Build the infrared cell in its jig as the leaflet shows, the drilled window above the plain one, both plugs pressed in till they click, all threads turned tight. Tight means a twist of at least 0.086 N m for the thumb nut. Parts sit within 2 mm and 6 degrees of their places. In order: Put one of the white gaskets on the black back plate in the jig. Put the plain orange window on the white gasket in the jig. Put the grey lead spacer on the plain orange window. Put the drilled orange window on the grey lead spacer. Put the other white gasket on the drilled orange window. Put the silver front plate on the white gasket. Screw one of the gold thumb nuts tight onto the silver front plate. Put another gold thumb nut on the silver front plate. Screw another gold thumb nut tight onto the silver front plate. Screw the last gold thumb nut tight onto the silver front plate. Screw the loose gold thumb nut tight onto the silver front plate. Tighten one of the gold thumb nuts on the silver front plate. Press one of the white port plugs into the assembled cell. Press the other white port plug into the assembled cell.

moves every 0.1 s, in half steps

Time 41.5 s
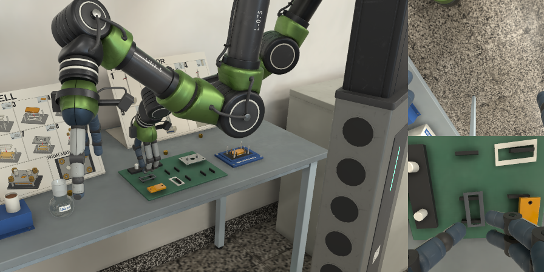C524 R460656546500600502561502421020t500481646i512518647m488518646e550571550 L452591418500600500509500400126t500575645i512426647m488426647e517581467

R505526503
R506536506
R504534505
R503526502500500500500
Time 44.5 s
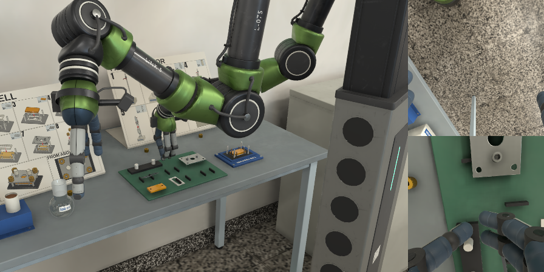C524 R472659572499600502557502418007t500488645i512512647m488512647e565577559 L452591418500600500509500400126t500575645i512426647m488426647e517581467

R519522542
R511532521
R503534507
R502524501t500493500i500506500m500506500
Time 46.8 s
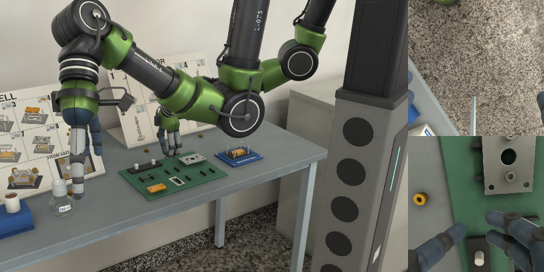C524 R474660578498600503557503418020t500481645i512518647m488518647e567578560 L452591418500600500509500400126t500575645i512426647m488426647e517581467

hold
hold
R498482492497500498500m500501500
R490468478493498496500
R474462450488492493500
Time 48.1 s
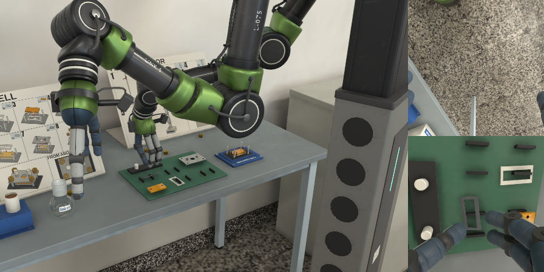C524 R462657553516598484564478427020t500481645i512518647m488518647e546569556 L452591418500600500509500400126t500575645i512426647m488426647e517581467

R503498499
hold
hold
R502514504
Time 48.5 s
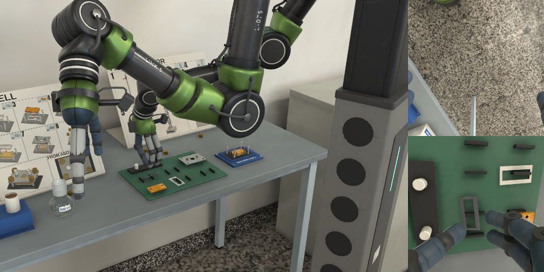C524 R462657553515598484564478427020t500481645i512518647m488518647e546569556 L452591418500600500509500400126t500575645i512426647m488426647e517581467

R506528506497498501500
R508538507
R507536504
R503530502
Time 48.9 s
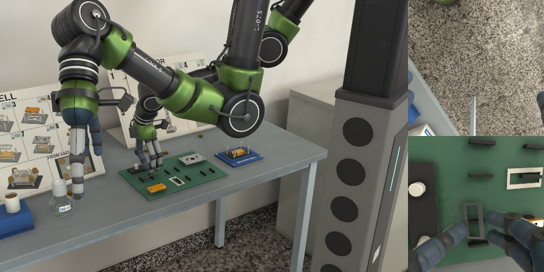C524 R462662554516597483565477428020t500481645i512518647m488518647e544568556 L452591418500600500509500400126t500575645i512426647m488426647e517581467

R502522501
hold
R503504499
R504502500t500499501
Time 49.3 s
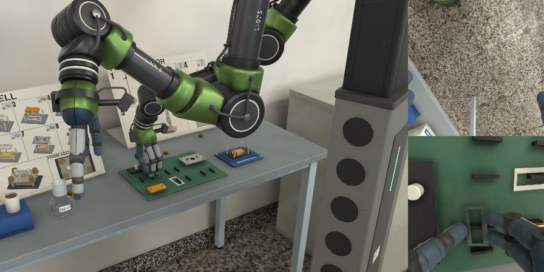C524 R462665554515597483565477428019t500482645i512518647m488518647e542566556 L452591418500600500509500400126t500575645i512426647m488426647e517581467

Rt500498501
Rt500502501i500496500m500495500
Rt500504501i500495500
Rt500504500i500495500m500494500
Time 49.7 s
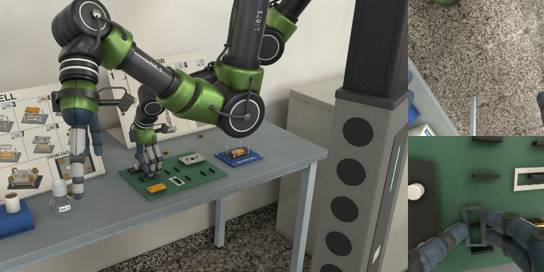C524 R462665554515597483565478427015t500484645i512516647m488516647e542566556 L452591418500600500509500400126t500575645i512426647m488426647e517581467

Rt500501500i500499500m500499500
Rt500502499i500498499m500497499
Rt500504498i500496498m500496498
Rt500507498i500494498m500494498
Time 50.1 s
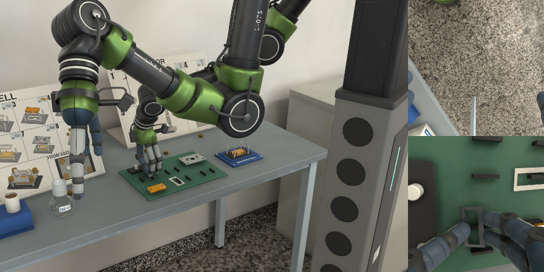C524 R462665554515597483565477428012t500485645i512514646m488514647e542566556 L452591418500600500509500400126t500575645i512426647m488426647e517581467

Rt500507497i500494498m500494498
Rt500507497m500493498
Rt500501500i500498500m500497500
hold
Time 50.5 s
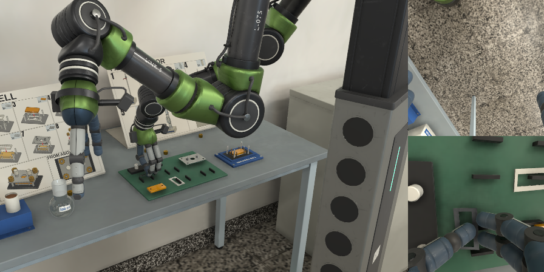C524 R462665554515597483565477428001t500491643i512509645m488508645e542566556 L452591418500600500509500400126t500575645i512426647m488426647e517581467

R503492499
R503486499t500501500i500499500
R503482499t500502500i500498500
R504478500t500497502i500502501m500503501
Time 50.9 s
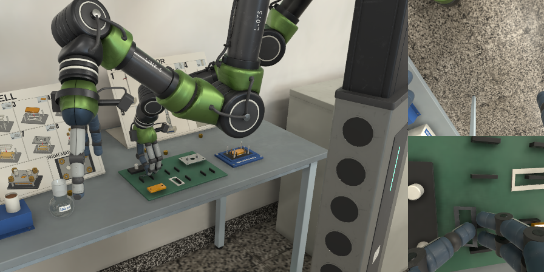C524 R462664554515597483565477428001t500491644i512509645m488508646e543567556 L452591418500600500509500400126t500575645i512426647m488426647e517581467

R502474501
R502474501
R503480499
hold
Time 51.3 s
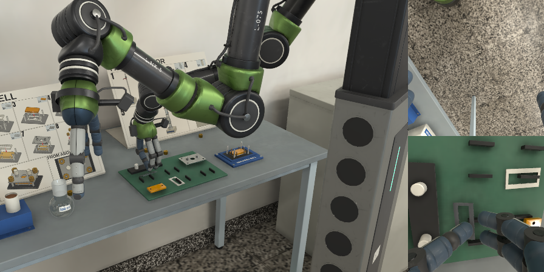C524 R462660554515597483565477428006t500488646i512511646m488511647e545569556 L452591418500600500509500400126t500575645i512426647m488426647e517581467

hold
R502498501
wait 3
R502500501508506507500t500496500i500505500m500504500
R502502501517510515500t500494500i500506500m500506500
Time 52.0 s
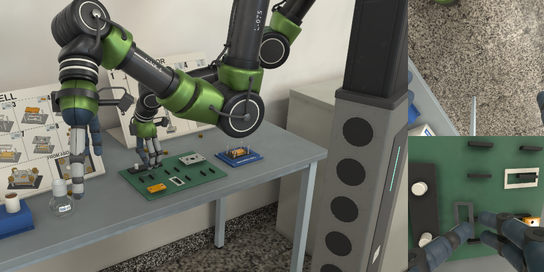C524 R462659554514598484565478427008t500487646i512512646m488512647e546569556 L452591418500600500509500400126t500575645i512426647m488426647e517581467

R502506501525514520500
R502508501527516521500
R500512500522512518500
R502520501513508513500
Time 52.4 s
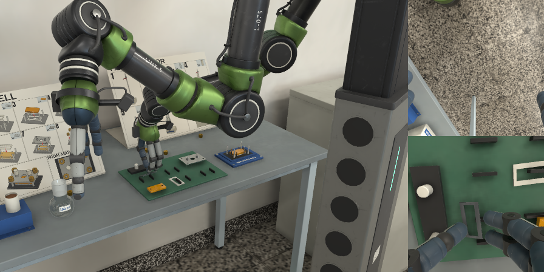C524 R462661554503600498560497420018t500482646i512517646m488517647e550571553 L452591418500600500509500400126t500575645i512426647m488426647e517581467

R502524501
R502524501
R500514504
R498506508
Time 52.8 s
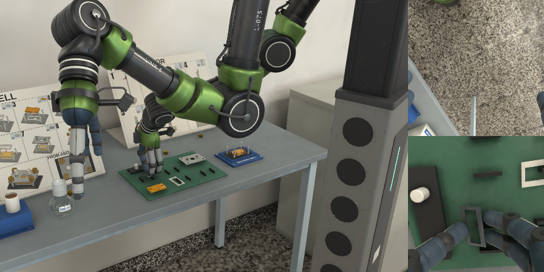C524 R462665554500600500559500419018t500482646i512517646m488517647e548570552 L452591418500600500509500400126t500575645i512426647m488426647e517581467

R496500511
R496500511
hold
hold
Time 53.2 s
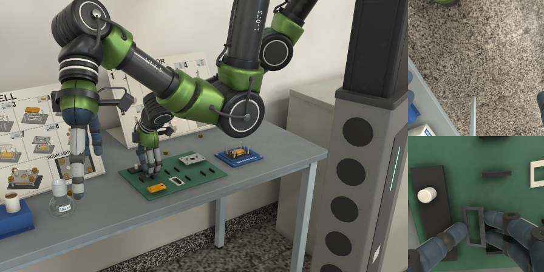C524 R461665556500600500558500419018t500482646i512517646m488517647e547569553 L452591418500600500509500400126t500575645i512426647m488426647e517581467

hold
hold
R501498503503502502500t500502500i500499500m500499500
R501498503505504503500t500505498i500497499m500496499
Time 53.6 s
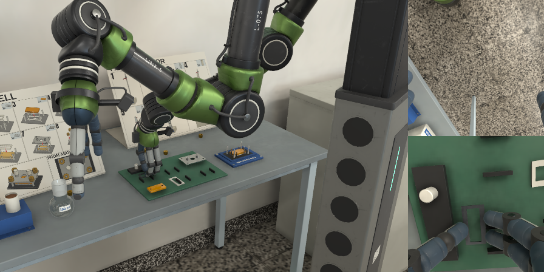C524 R460665556499600501558501419016t500483645i512516646m488517647e547569553 L452591418500600500509500400126t500575645i512426647m488426647e517581467

R501502503505504503500t500507497i500495498m500494498
R502506501t500499500i500499500m500499500
Ri500501501
Rt500496502m500503502
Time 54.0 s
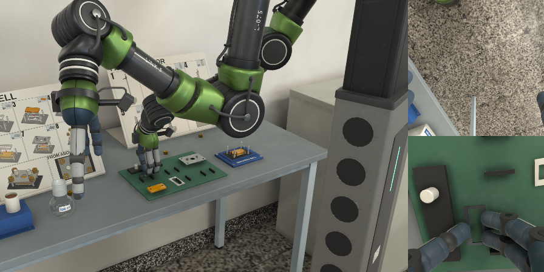C524 R460666557498600503557503418011t500485644i512514645m488513645e546569552 L452591418500600500509500400126t500575645i512426647m488426647e517581467

Rm500504502
Rt500502501i500499501m500499501
Rt500503501i500497501m500498501
hold
Rt500502499i500499500m500499500
Rt500506497i500497499m500496499
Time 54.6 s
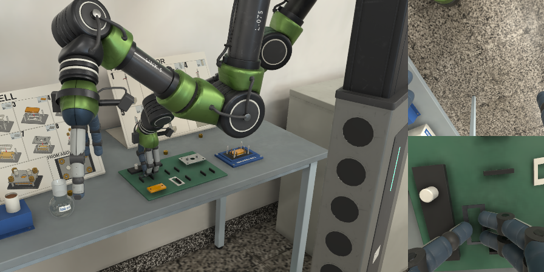C524 R460666556498600503557503418006t500488646i512511646m488511646e546569552 L452591418500600500509500400126t500575645i512426647m488426647e517581467

Ri500497499
Rt500507497i500496499m500496499
Rt500505499i500498500
R505500499t500503499m500499500
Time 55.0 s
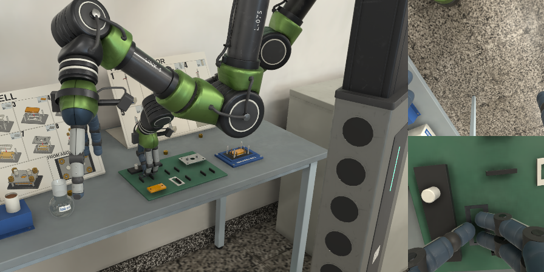C524 R460666557498600503557503418000t500490644i512508645m488507645e545568552 L452591418500600500509500400126t500575645i512426647m488426647e517581467

R505490499i500501500m500501500
R505480499t500497502i500503502m500504502
R503466499t500496502
R504462500
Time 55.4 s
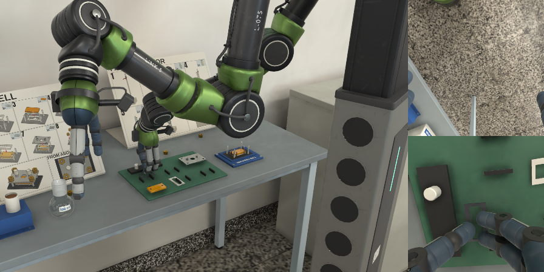C524 R460664557498600503557503418001t500490645i512509646m488509646e548570552 L452591418500600500509500400126t500575645i512426647m488426647e517581467

R504472500i500501500
hold
R502494501
hold
hold
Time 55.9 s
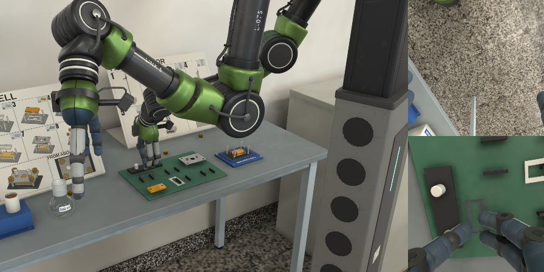C524 R460660557498600503557503418005t500488645i512511646m488510647e550571553 L452591418500600500509500400126t500575645i512426647m488426647e517581467

R503510499t500495500i500505500m500506500
R505522499
R505528499
R504526498
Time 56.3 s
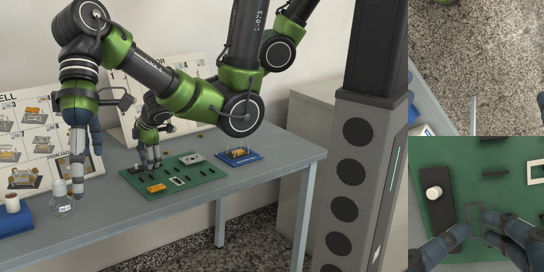C524 R460663556499600503557503418014t500484645i512515646m488515647e548570552 L452591418500600500509500400126t500575645i512426647m488426647e517581467

R501520498i500501500
R501516498
hold
Rt500504500i500496500m500496500
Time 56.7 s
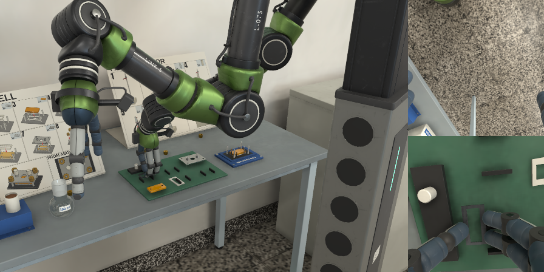C524 R460666556499600503557503418015t500483645i512515646m488516646e546569552 L452591418500600500509500400126t500575645i512426647m488426647e517581467

R502502504t500505500
R500502504i500496500m500496500
Rt500502499i500499500m500499500
R500504504t500505498i500496499m500497499
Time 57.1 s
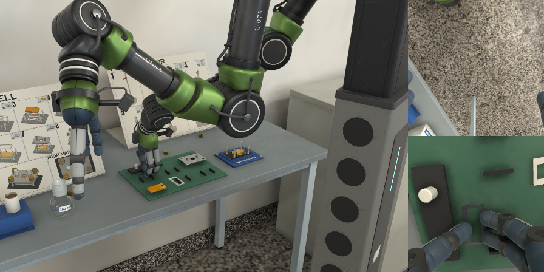C524 R460666556498600503557503418009t500487646i512513646m488513646e545568552 L452591418500600500509500400126t500575645i512426647m488426647e517581467

Rt500508496i500494498m500494498
R502502504t500509496i500493497
hold
hold
hold
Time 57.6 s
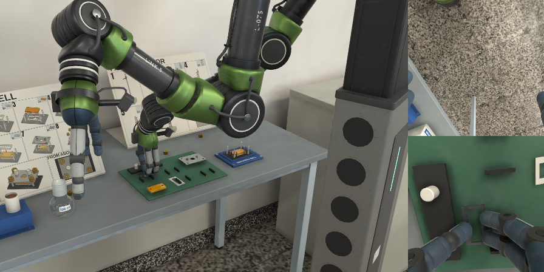C524 R460666557498600503557503418009t500487645i512513646m488513646e545568552 L452591418500600500509500400126t500575645i512426647m488426647e517581467

R505498503
R505494503
R503486502500500500500
R502478501
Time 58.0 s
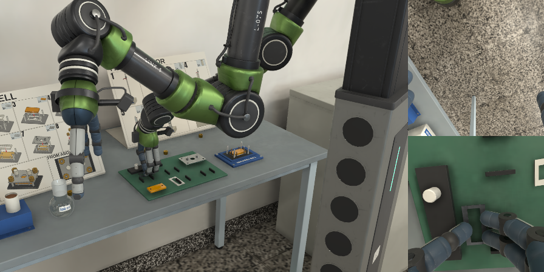C524 R460665557498600503557503418009t500487645i512513646m488513646e546569552 L452591418500600500509500400126t500575645i512426647m488426647e517581467

R503470499
R504470500
R503478499
hold
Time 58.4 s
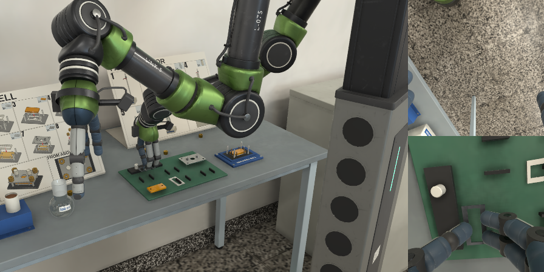C524 R460661557498600503557503418009t500487645i512513646m488513646e549571553 L452591418500600500509500400126t500575645i512426647m488426647e517581467

hold
hold
R513488510
R525480520
R539478537
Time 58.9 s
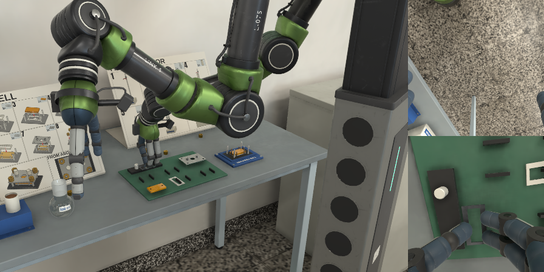C524 R461659558499600503557503418009t500487645i512513646m488513646e552572554 L452591418500600500509500400126t500575645i512426647m488426647e517581467

R543482549
R545490557
R543496561
R540500561
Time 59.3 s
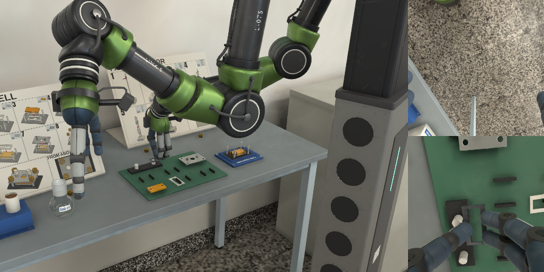C524 R468657567498600502557503418009t500487645i512513646m488513646e562576557 L452591418500600500509500400126t500575645i512426647m488426647e517581467

R540504561
R535512554
R528520542
R518532525
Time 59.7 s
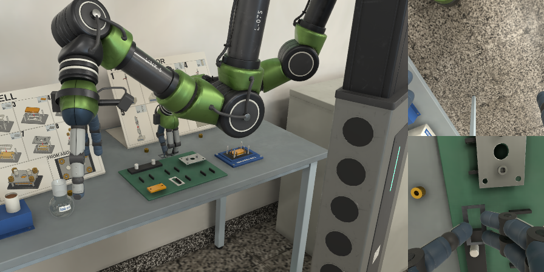C524 R474659576499600502557503418009t500487645i512513646m488513646e568578560 L452591418500600500509500400126t500575645i512426647m488426647e517581467

R509538512
R503534502
R502526501
R503514499499500502500t500505498i500496498m500496498
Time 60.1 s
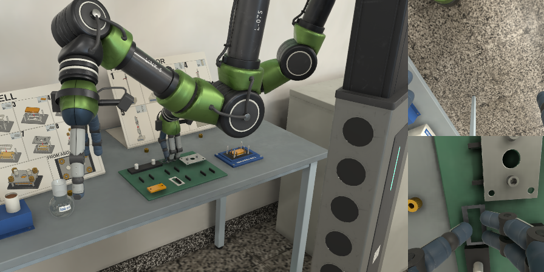C524 R475665578499600502557503418009t500487645i512513646m488513646e566578560 L452591418500600500509500400126t500575645i512426647m488426647e517581467

Rt500499499i500501499m500501499
Rt500494500i500504500m500504500
R502500501t500493501i500505501m500505501
hold
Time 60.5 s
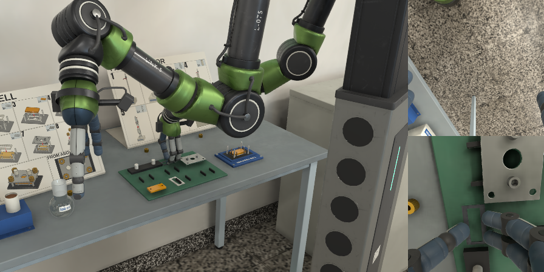C524 R475666578498600502557503418016t500483645i512516646m488516646e566578560 L452591418500600500509500400126t500575645i512426647m488426647e517581467

hold
R502498501
R503496499
Ri500501500m500501500
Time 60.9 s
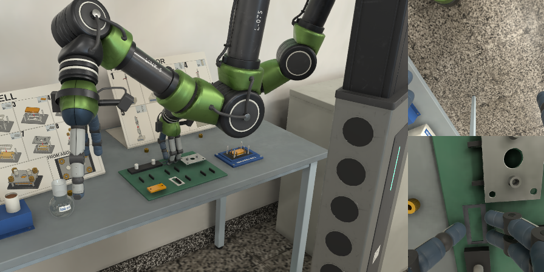C524 R475665578498600502557503418020t500480646i512518647m488518647e566578560 L452591418500600500509500400126t500575645i512426647m488426647e517581467

R503496499
hold
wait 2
R495498497
R491500492
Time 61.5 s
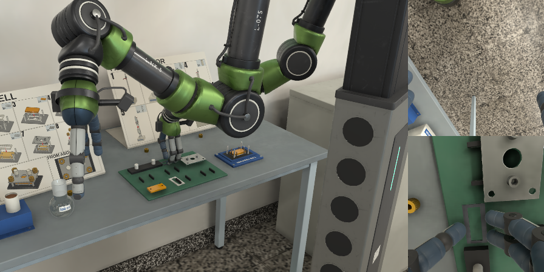C524 R475665578498600502557503418021t500480646i512518647m488518647e566578560 L452591418500600500509500400126t500575645i512426647m488426647e517581467

R491504492
R496508495
hold
hold
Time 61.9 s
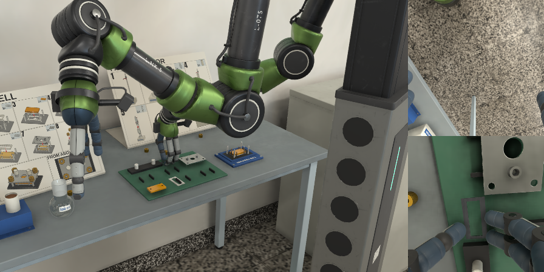C524 R473666577498600502557503418020t500480646i512518646m488518646e564577560 L452591418500600500509500400126t500575645i512426647m488426647e517581467

hold
Rt500505500i500497501m500497501
Ri500496501m500496501
Rt500505500i500496500
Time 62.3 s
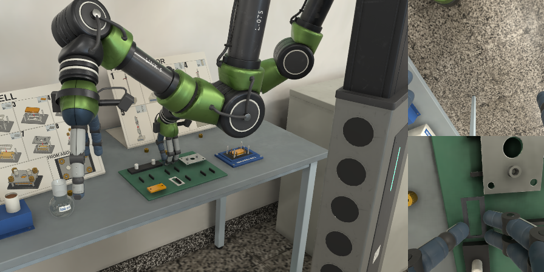C524 R473666577498600502557502418014t500484646i512516647m488515647e564577560 L452591418500600500509500400126t500575645i512426647m488426647e517581467

Rt500505500i500495500m500494500
Rt500503499i500497499m500497499
Rt500507497i500495498m500495498
Rt500509496i500493497m500493497
hold
Rt500510496i500492498m500492498
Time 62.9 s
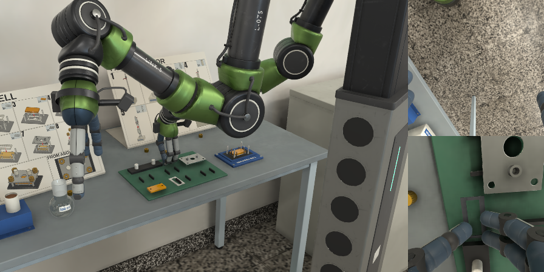C524 R473666577498600502557502418009t500487645i512513646m488513646e564577560 L452591418500600500509500400126t500575645i512426647m488426647e517581467

hold
hold
R503498502
R503494502
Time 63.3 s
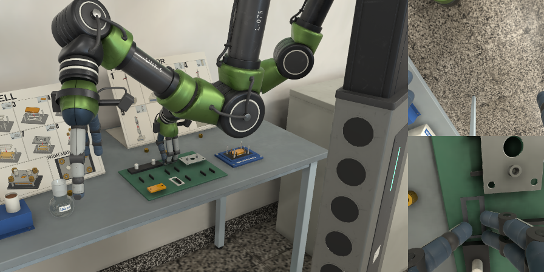C524 R473666577498600502557503418009t500487645i512513647m488513647e564577560 L452591418500600500509500400126t500575645i512426647m488426647e517581467

R503486502
R503476499
R507462500
R512450503
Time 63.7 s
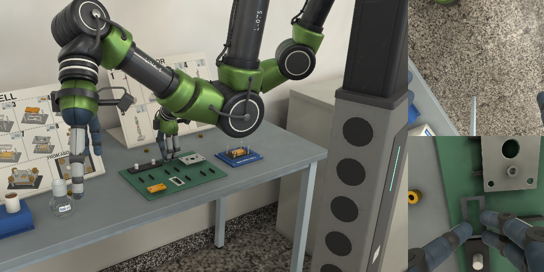C524 R473662577498600502557503418008t500487645i512513647m488513647e566578560 L452591418500600500509500400126t500575645i512426647m488426647e517581467

R530432508499500502500
R549422515496500502500
R579434524494500506500
R601454530493500508500
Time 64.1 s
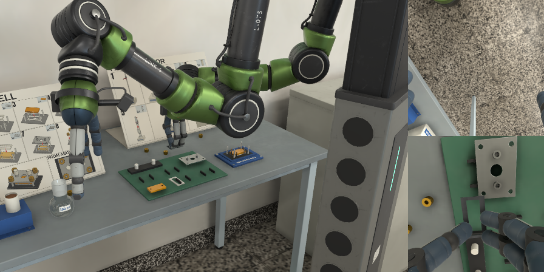C524 R478652578497600501557502418008t500487645i512513647m488513647e578580560 L452591418500600500509500400126t500575645i512426647m488426647e517581467

R617478535492500509500
R623490536492500509500t500509497i500493497m500493497
R623498536492500509500
R623500536492500509500
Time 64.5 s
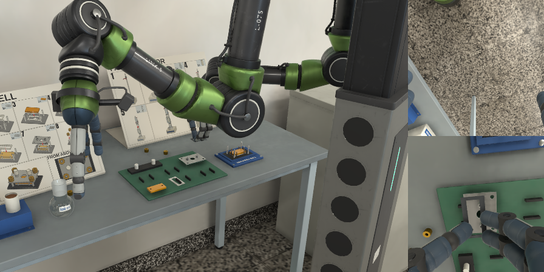C524 R500648585491599496557502418008t500487645i512513647m488513647e600581558 L452591418500600500509500400126t500575645i512426647m488426647e517581467

R621500535492500509500
R621502535492500509500t500508496
R618514533492500509500t500508497
R607530531493500508500i500494498
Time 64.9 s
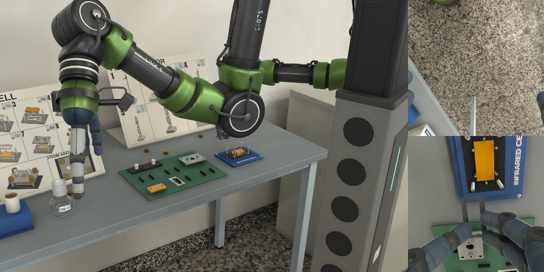C524 R520648591485598490557500418008t500487645i512513647m488513647e617577549 L452591418500600500509500400126t500575645i512426647m488426647e517581467

R580542522494500506500
R552544515
R526532506
hold
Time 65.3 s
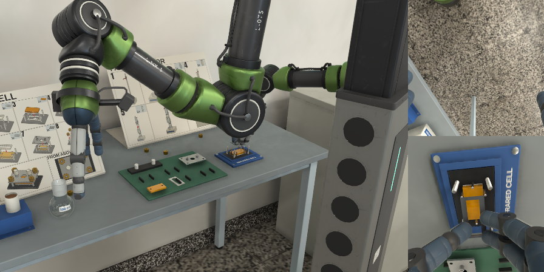C524 R531655593483598488557500418008t500487645i512513647m488513647e620575541 L452591418500600500509500400126t500575645i512426647m488426647e517581467

R503506502
hold
R502500501
hold
R500502500
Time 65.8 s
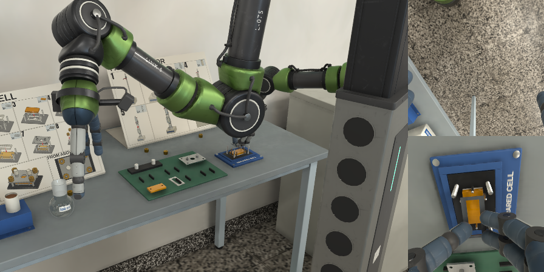C524 R532656594483598488557500418008t500487645i512513647m488513647e620575541 L452591418500600500509500400126t500575645i512426647m488426647e517581467

R499510497
R499518497501500503500
R501520498
R502518501
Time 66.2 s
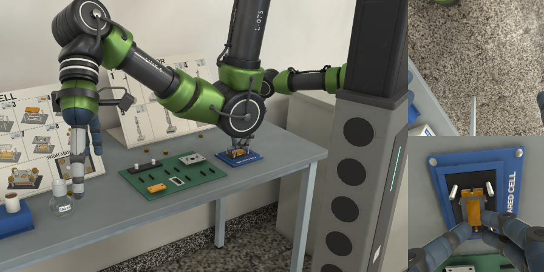C524 R531658593482598488557500418008t500487645i512513647m488513647e620575542 L452591418500600500509500400126t500575645i512426647m488426647e517581467

R502514501
hold
hold
R500502500t500506497i500495498m500495498
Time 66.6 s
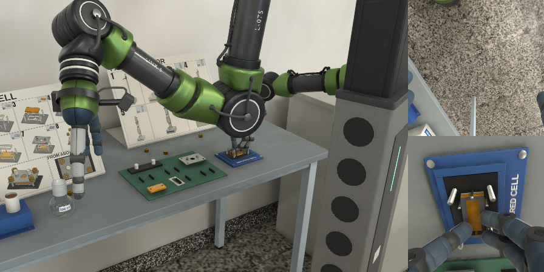C524 R531660593482598488557501418008t500487645i512513647m488513647e620576542 L452591418500600500509500400126t500575645i512426647m488426647e517581467

Rt500501499i500499499m500499499
Rt500496500i500504500m500504500
Rt500494500i500505500m500505500
Rt500494500i500505500m500505500
